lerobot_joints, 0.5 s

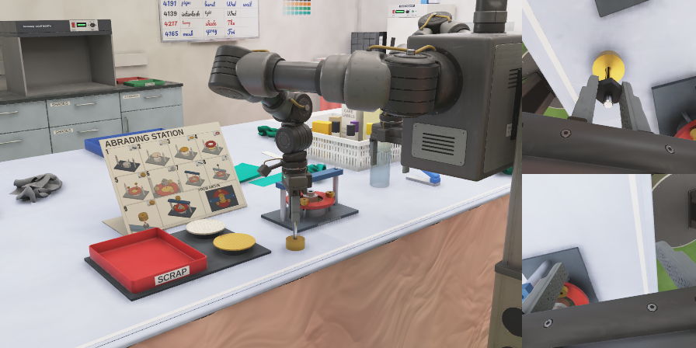R joints 105 27 -116 128 -67 -1 102, 409 -192 170, 0 0 -100, -100 7 0, 110. L joints 94 22 -118 111 -64 -6 53, 455 166 93, 0 0 -100, 83 -56 0, 27. Torso joints 788. Base. Camera -500 1137 596, 72 -64 -28, -67 -74 -2
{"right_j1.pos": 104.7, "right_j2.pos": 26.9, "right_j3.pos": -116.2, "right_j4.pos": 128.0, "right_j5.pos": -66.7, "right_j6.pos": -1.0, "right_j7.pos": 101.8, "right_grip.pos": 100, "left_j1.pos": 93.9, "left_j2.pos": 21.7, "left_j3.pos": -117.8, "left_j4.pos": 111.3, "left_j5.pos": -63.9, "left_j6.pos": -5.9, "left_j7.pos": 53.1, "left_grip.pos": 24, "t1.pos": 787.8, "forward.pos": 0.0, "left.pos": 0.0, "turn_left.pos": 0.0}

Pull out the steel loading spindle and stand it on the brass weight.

{"right_j1.pos": 104.7, "right_j2.pos": 26.9, "right_j3.pos": -116.2, "right_j4.pos": 128.0, "right_j5.pos": -66.7, "right_j6.pos": -1.0, "right_j7.pos": 101.8, "right_grip.pos": 100, "left_j1.pos": 92.4, "left_j2.pos": 21.4, "left_j3.pos": -118.3, "left_j4.pos": 110.1, "left_j5.pos": -63.3, "left_j6.pos": -7.2, "left_j7.pos": 52.2, "left_grip.pos": 13, "t1.pos": 787.8, "forward.pos": 0.0, "left.pos": 0.0, "turn_left.pos": 0.0}
